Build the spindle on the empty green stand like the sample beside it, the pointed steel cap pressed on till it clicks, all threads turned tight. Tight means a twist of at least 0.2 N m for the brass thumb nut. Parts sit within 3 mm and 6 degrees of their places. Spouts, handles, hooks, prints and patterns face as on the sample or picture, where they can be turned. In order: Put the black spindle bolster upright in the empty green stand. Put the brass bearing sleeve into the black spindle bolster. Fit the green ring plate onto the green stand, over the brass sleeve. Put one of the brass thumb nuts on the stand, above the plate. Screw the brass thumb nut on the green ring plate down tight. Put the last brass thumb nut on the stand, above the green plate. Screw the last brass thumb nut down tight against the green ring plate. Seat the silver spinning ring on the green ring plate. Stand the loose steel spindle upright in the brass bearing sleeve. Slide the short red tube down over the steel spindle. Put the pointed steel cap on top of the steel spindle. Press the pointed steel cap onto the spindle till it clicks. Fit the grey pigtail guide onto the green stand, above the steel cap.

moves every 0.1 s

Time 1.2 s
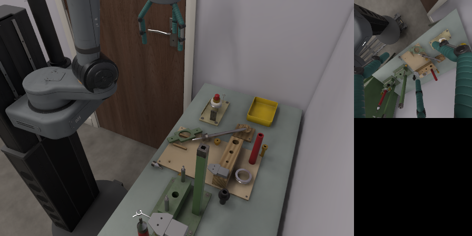C543 R489605453500600499536501593128e443535416

hold
B500505500
B502518500
B503534500
B503546501
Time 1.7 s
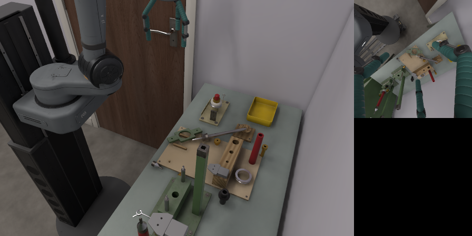C543 R494605461500600500536500593128e446535422

B504549501
B504544501
B503531500
B501514500
hold
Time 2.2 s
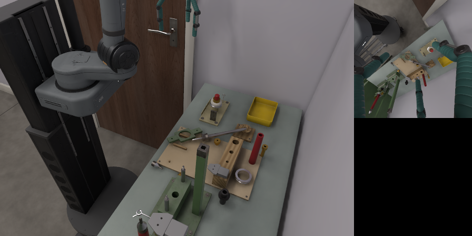C543 R502605478499600499536501593128e455535441

hold
hold
hold
hold
hold
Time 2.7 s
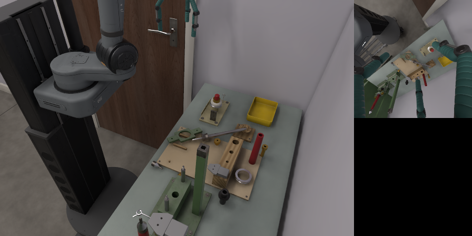C543 R501605477500600499536501593128e455535440

hold
hold
hold
R502497493
R504495484
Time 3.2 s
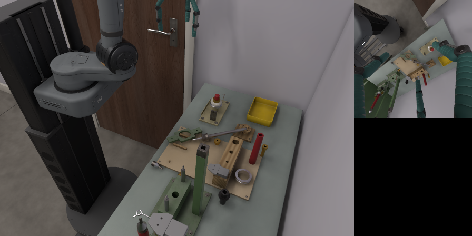C543 R502604475500600499536501593128e455535440

R508496474500501500500
R511501466500501500485
R513508459500501500500
R513514454500501500475
R514519453
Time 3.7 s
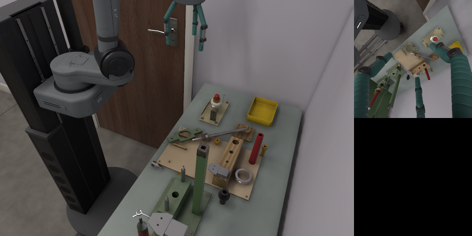C543 R508608454499600500537500593111e454535431

R514522454499501500479
R514524455
R514525456500501499489
R514526456500501499500
R513527455499501499489
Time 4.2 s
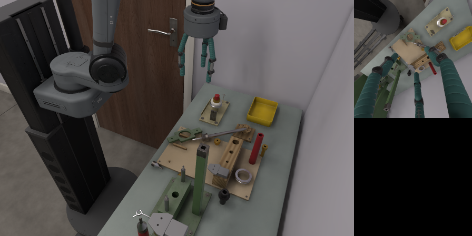C543 R516622430499600500539500592086e458535423

R513528456499501499500
R514528458500501499489
R513529458500501499500
R513529458499501499489
R513530458499501499500
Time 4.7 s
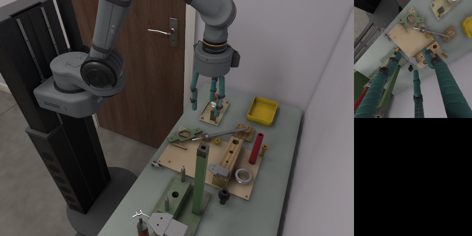C543 R523638406499600500540500592066e469539414

R514530459499501499490
R514531459
R513532460500501499489
R513533461
R513534461499501499489
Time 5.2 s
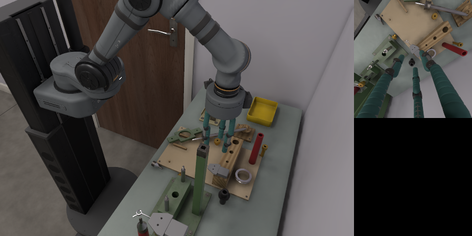C543 R530657384499600501542500591050e482548400

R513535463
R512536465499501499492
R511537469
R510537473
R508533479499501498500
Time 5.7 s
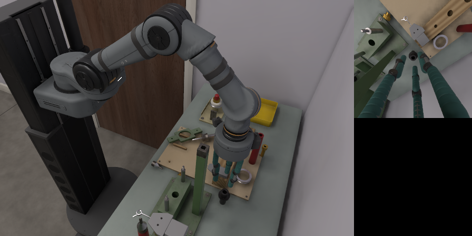C543 R535677367499600500543500590040e493564387

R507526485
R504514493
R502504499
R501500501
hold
